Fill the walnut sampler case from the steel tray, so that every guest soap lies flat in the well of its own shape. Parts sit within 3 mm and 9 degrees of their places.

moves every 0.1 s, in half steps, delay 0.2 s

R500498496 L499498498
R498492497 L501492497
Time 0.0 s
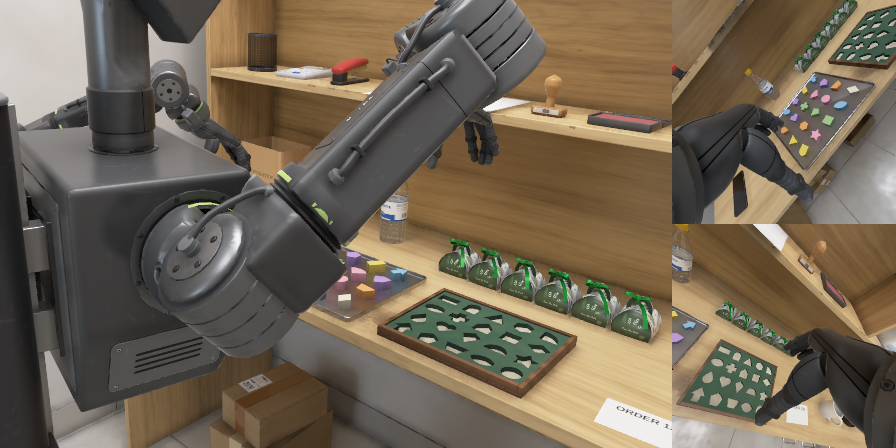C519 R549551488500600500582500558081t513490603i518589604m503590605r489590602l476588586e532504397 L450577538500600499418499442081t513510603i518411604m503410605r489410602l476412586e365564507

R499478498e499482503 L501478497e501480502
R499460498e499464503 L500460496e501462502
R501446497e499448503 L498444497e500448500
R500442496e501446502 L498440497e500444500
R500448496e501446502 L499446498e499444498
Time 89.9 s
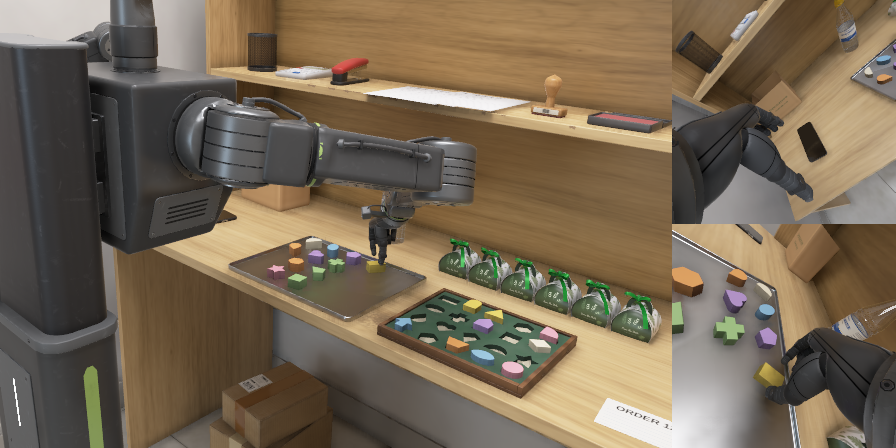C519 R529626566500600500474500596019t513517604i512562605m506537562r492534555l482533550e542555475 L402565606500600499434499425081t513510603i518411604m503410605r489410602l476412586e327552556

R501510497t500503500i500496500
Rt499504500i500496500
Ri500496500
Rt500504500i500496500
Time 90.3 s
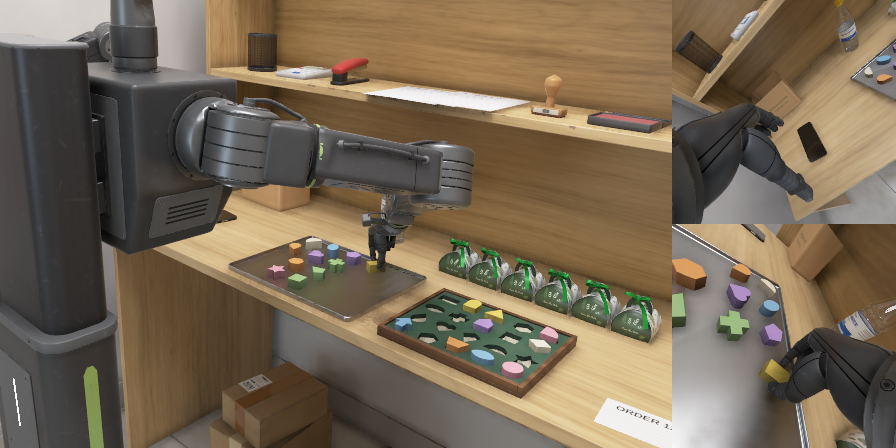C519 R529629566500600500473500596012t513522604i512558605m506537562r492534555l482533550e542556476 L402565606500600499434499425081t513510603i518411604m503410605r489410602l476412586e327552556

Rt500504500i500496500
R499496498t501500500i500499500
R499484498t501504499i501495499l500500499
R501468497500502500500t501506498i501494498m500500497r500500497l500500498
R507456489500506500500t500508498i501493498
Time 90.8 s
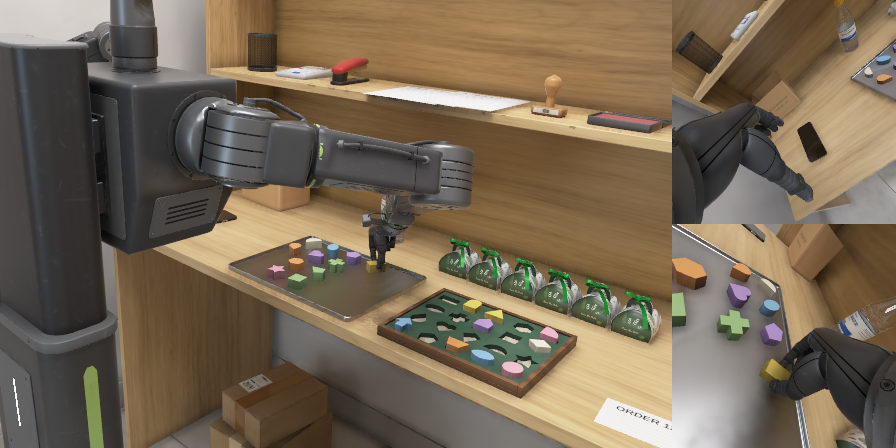C519 R529628566500600500473500596010t513524605i512555605m506537562r492534555l482533550e542556476 L402565606500600499434499425081t513510603i518411604m503410605r489410602l476412586e327552556

R517452477500514500500l501500498
R540456452500532500500m500500497r500500498l501500498
R561464429500552500500r499500498
R583474407500568500500m500500497r499500498l500500498
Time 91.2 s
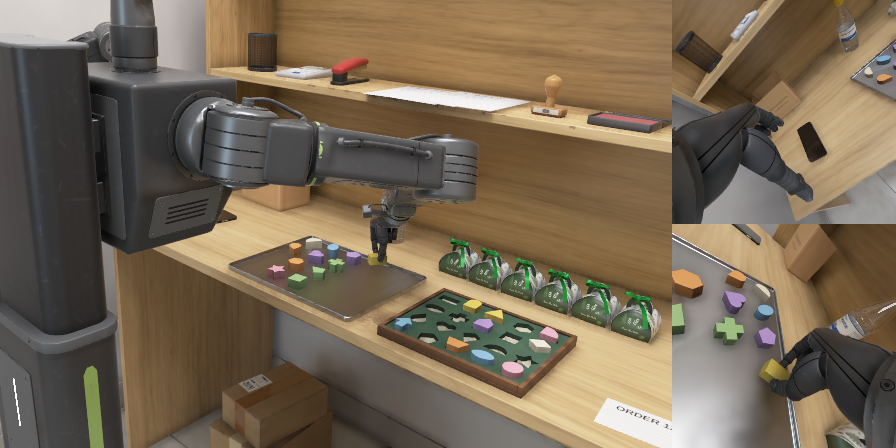C519 R531621563500600500480500598008t512525604i513554605m506537558r492534552l483533547e544551471 L402565606500600499434499425081t513510603i518411604m503410605r489410602l476412586e327552556

R592482395500576500500
R597492387500582500500
R599498386500582500500r500501499l500501499e506502398
R595506391500580500500e501504412
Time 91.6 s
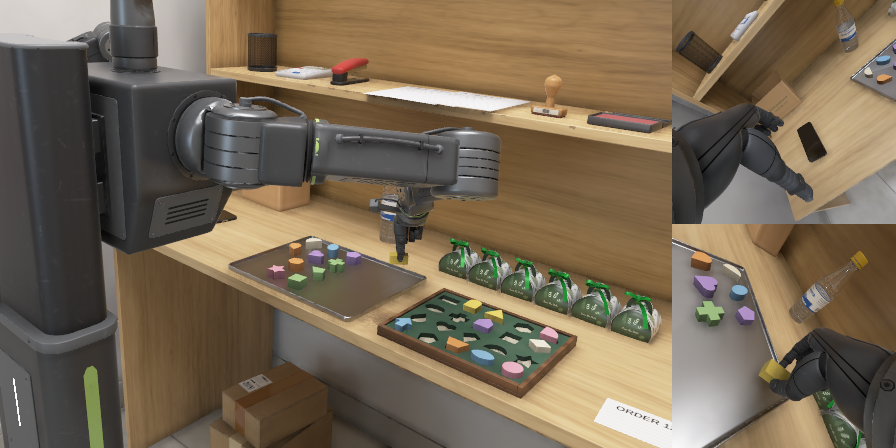C519 R543618550500600500514500599008t512525604i513554605m506537556r491534550l482533545e548548454 L402565606500600499434499425081t513510603i518411604m503410605r489410602l476412586e327553556

R586512401500574500500
R567522423497556499500
R546526447497538499500
R523522471497520499500
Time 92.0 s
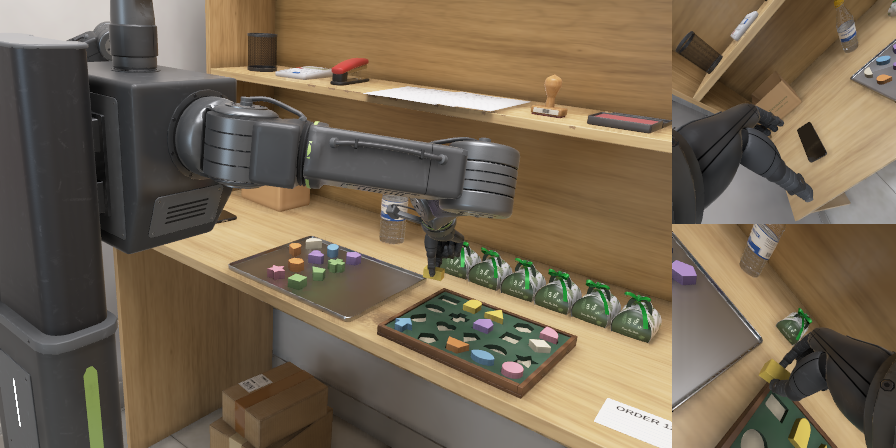C519 R560619531500600501559500581008t512525604i513554605m506537556r491535549l482534545e548549441 L402565606500600499434499425081t513510603i518411604m503410605r489410602l476412586e327552556

R511512487
hold
hold
hold
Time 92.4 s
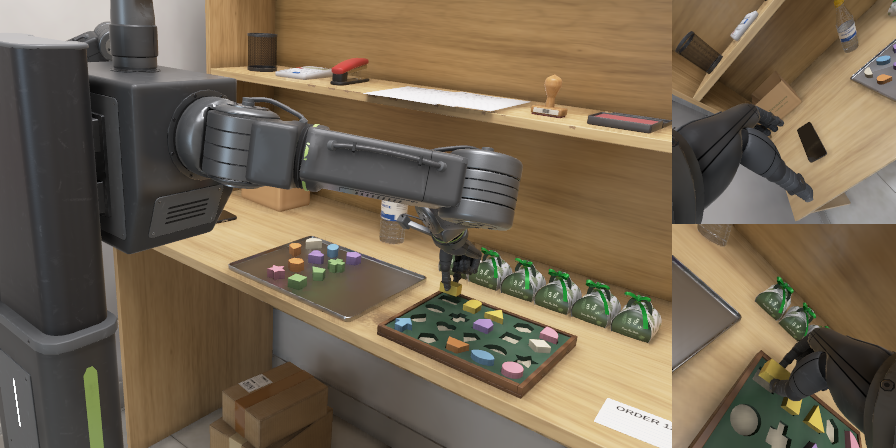C519 R563622528500600500566500576008t512525604i513554605m506537556r491535549l482534545e548550439 L402565606500600499434499425081t513510603i518411604m503410605r489410602l476412586e327552556

hold
hold
hold
R497498499
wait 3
R498504497504502502500
R500510496
R500516496504502502500
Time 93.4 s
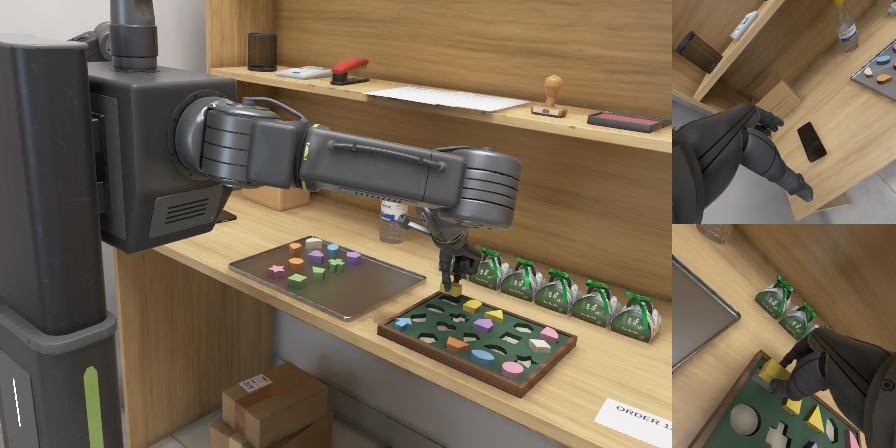C519 R563622528500600500565500576008t512525604i513554605m506537556r491535549l482534545e548550439 L402565606500600499434499425081t513510603i518411604m503410605r489410602l476412586e327552556

R500520496
R499522498
R499522498
hold
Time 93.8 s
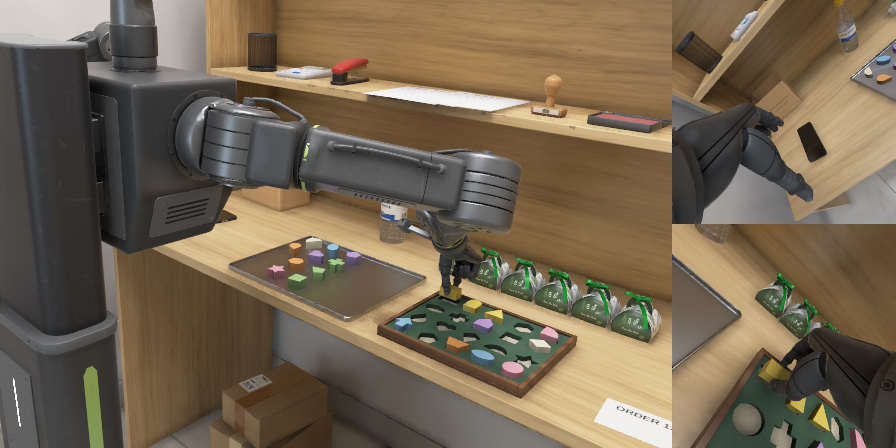C519 R563625527499600501566500575008t512525604i513554605m506537556r491535549l482534545e547552439 L402565606500600499434499425081t513510603i518411604m503410605r489410602l476412586e327552556

R499508498
hold
R499500498
hold
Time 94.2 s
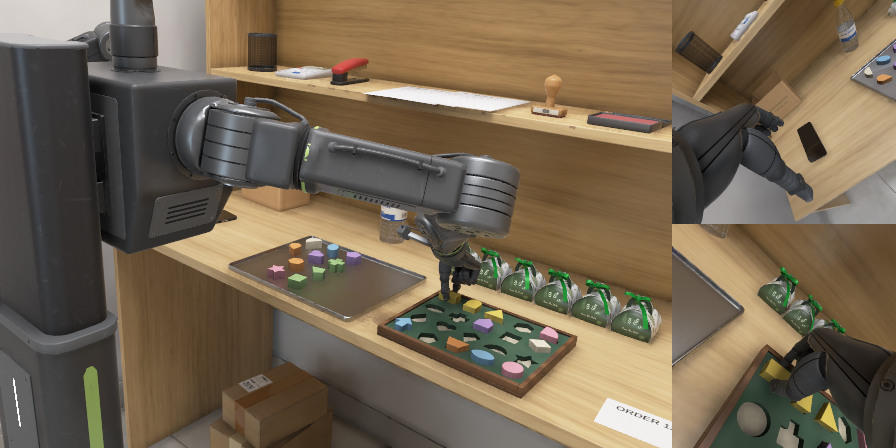C519 R562627527499600501566500575008t512525604i513554605m506537556r491535549l482534545e547553440 L402565606500600499434499425081t513510603i518411604m503410605r489410602l476412586e327552556

R499498498
Rt500503499i500497499
R499500498t501500500i500499500
Rt500499500i500501500
Rt500498500i500502500
R499500498t500498500i500502500
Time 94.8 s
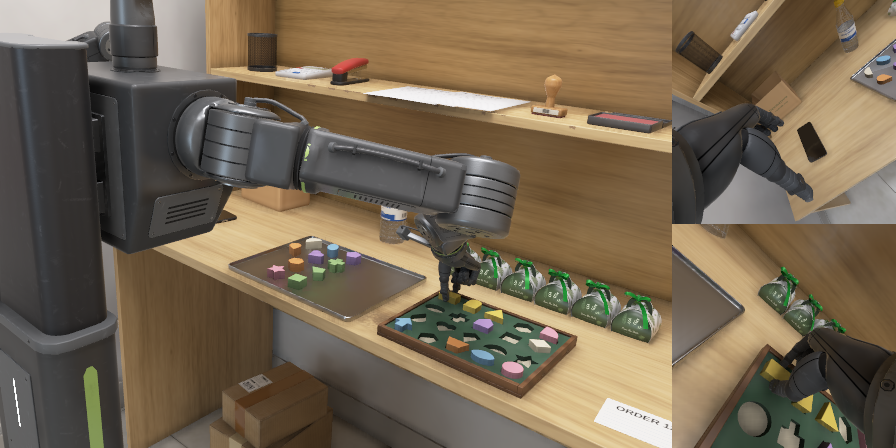C519 R562627527499600501566500575010t513524604i513555605m506537556r491535549l482534545e547553440 L402565606500600499434499425081t513510603i518411604m503410605r489410602l476412586e327552556

Rt500497500i500503500
R499492498t500491500i500508500m500500503r500500502l500500501
R499478498499500498500t500489500i500510500m500500505l500500503
R495466503496500498500t500491500i500508500
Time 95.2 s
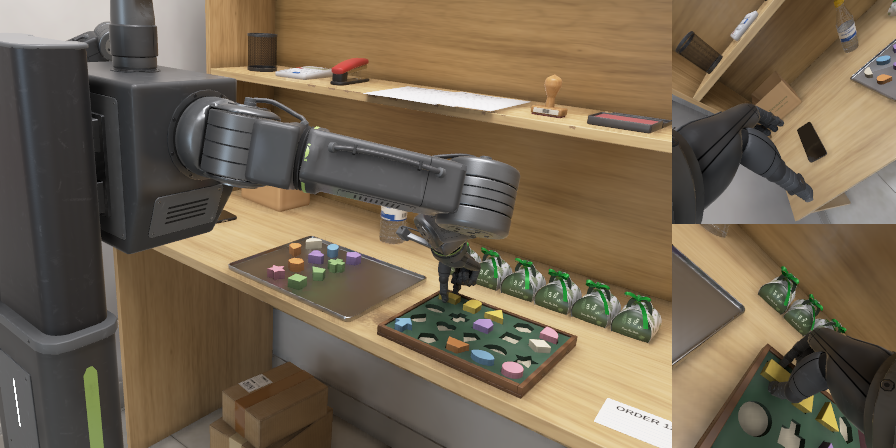C519 R562627527499600501566500575019t512517604i513562605m506537557r492535550l482534545e547553440 L402565606500600499434499425081t513510603i518411604m503410605r489410602l476412586e327552556

R488460511m499500503r500500502l500500502
R469462531i500502500m499500502e504486528
R445468557r500500502l500500501e504494555
R420476582m500500501l500500501e502498581
